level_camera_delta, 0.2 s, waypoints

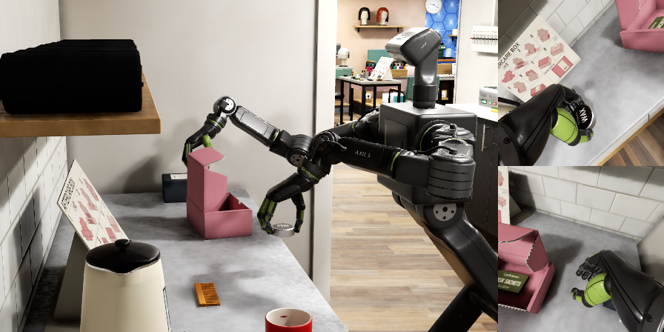R -153 434 2122, 14 88 -45, -98 7 -17, 26, tips 15 27 124, 21 67 126, 4 68 126, -12 68 121, -28 70 109. L 80 468 1567, -1 100 1, 100 1 -2, 49, tips 15 -14 124, 21 -78 126, 4 -78 126, -12 -72 122, -28 -90 109. Base. Camera 576, 0 20 98, 100 0 0

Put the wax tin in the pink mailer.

R500500500500500500501t500499500i500500499m500500500r500500500 L492499547500504500485t501483498i499510499m500507499l500500500 B500500500
